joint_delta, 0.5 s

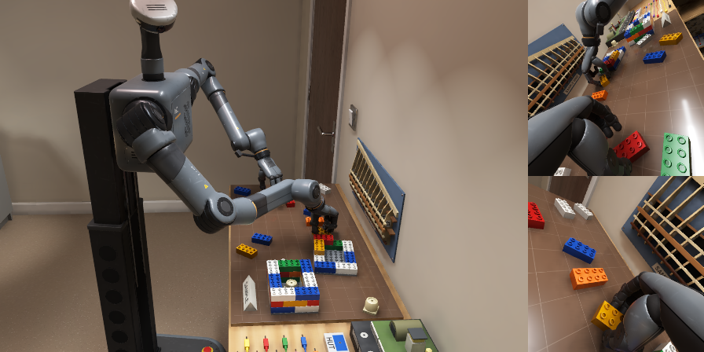R joints 38 16 -58 78 29 -50 19, 578 77 31, 0 0 -100, 72 70 0, 29, tips 17 24 124, 26 69 125, 6 69 125, -13 40 66. L joints -6 96 -45 130 44 -12 16, 378 293 66, 1 0 -100, -72 70 -1, 42, tips 17 -17 124, 26 -76 125, 6 -76 125, -13 -40 67. Torso joints 786. Base. Camera 477 -1283 825, -7 91 -40, 100 8 2

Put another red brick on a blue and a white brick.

R495500510519474475534484t500506498i500497499m500497498r500500495 L499500501500499500501501t500500500i500500500m500500500r500500500 B500500500
